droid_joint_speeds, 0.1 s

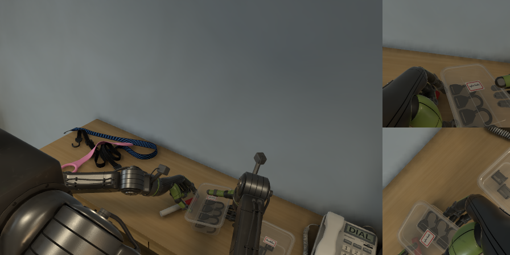R joints 25 34 -16 96 50 -84 97, 529 -226 872, 15 81 -57, 41 -58 -71, 82, tips 15 -12 123, 21 86 128, 4 83 126, -13 81 124, -28 104 102. L joints 33 8 -61 87 -1 -48 101, 514 -132 832, 17 -72 -67, -97 -23 0, 31, tips 13 -15 124, 15 -79 126, 7 -43 69, -10 -40 61, -21 -40 55. Torso joints 437. Camera -91 -451 1535, 74 42 -53, 53 -85 6

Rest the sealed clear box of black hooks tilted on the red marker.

[0.03, 0.05, 0.04, 0.13, 0.05, -0.13, 0.07, 0.16, 0.000, 0.000, 0.000, 0.000, 0.000, 0.000, 0.000, 0.000, 0.000, 0.001, -0.013, -0.010, 0.000, 0.000, 0.000, 0.07, 0.01, 0.04, 0.19, 0.11, -0.21, -0.07, 0.61, -0.004, 0.010, -0.001, 0.000, 0.000, 0.000, 0.000, 0.000, 0.000, 0.000, 0.000, 0.011, 0.000, 0.000, 0.000, 0.000]
